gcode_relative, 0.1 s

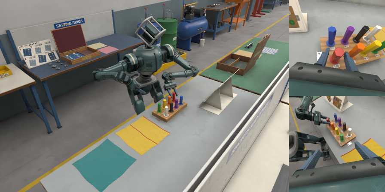R 393 -321 1099, 11 70 -71, 98 -17 -2, 110. L 393 24 910, 80 -13 -59, -17 -99 -1, 47. Base. Camera 1521 -1003 1889, -71 45 -54, 55 84 -3

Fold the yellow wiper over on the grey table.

G4 P0
